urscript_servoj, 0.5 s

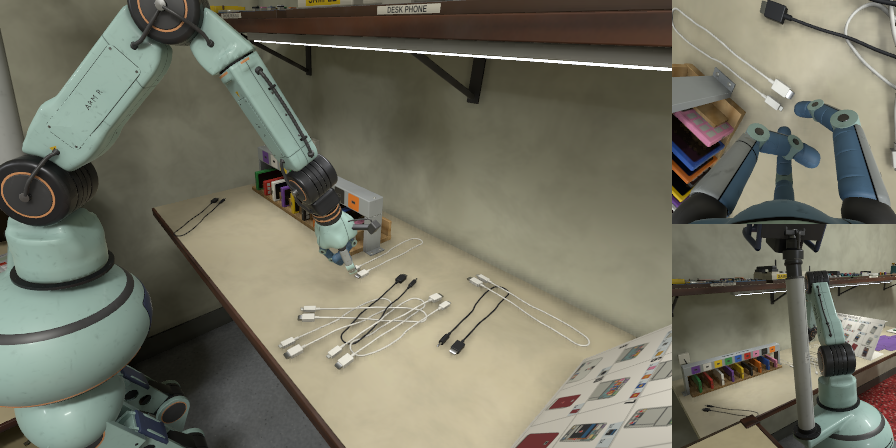R joints 32 31 112 62 20 88, 479 -234 51, 41 3 -91, -91 -6 -42, 33, tips 0 29 102, 20 11 146, -20 12 147. Torso joints 287. Base. Camera 2 -806 536, 54 70 -46, 80 -60 1
servoj([0.5508, 0.5458, 1.9575, 1.0769, 0.3523, 1.5426])
rq_move(195)
set_thumb([0.000, 0.029, 0.102])
set_index([0.020, 0.011, 0.146])
set_middle([-0.020, 0.012, 0.147])
set_torso([0.287])
set_base([0.000, 0.000, 0.0000])

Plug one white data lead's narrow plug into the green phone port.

servoj([0.5160, 0.5707, 1.9189, 1.0172, 0.3444, 1.6244])
set_middle([-0.019, 0.012, 0.147])
